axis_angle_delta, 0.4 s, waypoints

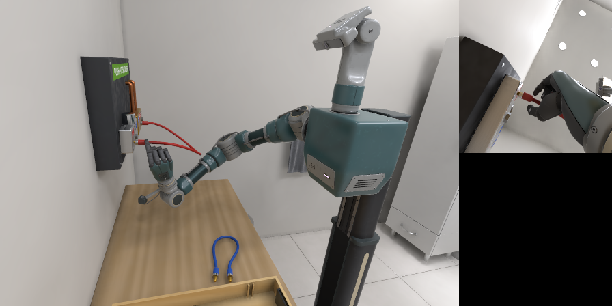R 598 -252 363, 31 -47 83, 1 87 49, 14, tips 15 27 124, 15 67 125, 6 44 74, -10 40 66, -21 39 59. Base. Camera 538 575 635, -25 -90 -34, -97 25 6

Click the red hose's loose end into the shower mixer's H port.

position: -0.3 -0.1 0.3; gripper: 0.8; thumb: 0.0 0.5 0.0; index: 0.0 -0.4 0.0; middle: 0.0 0.0 0.0; ring: 0.0 0.0 0.0; little: 0.0 0.0 0.0
base: 0.0 0.0 0.0
